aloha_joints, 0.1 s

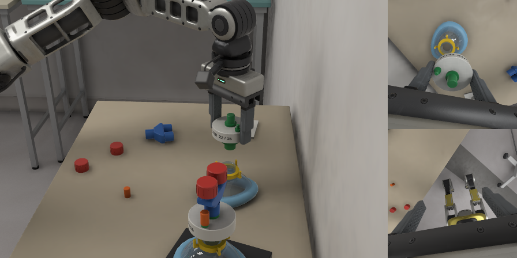R joints 139 9 -97 82 -42 98 -107, 341 19 275, 0 0 -100, 0 -100 0, 110. L joints -40 126 31 66 120 -88 -96, 467 489 128, 0 1 -100, -100 5 0, 66. Torso joints 303. Base. Camera 1017 -137 604, -62 60 -50, 70 71 -1
[-0.694, 2.200, 0.534, 1.161, 2.096, -1.539, -1.668, 0.60, 2.424, 0.156, -1.694, 1.432, -0.739, 1.709, -1.859, 1.00, 0.303, 0.000, 0.000, 0.000]

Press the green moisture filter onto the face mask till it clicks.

[-0.752, 2.231, 0.598, 1.164, 2.099, -1.521, -1.912, 0.51, 2.424, 0.156, -1.694, 1.432, -0.739, 1.709, -1.859, 1.00, 0.303, 0.000, 0.000, 0.000]
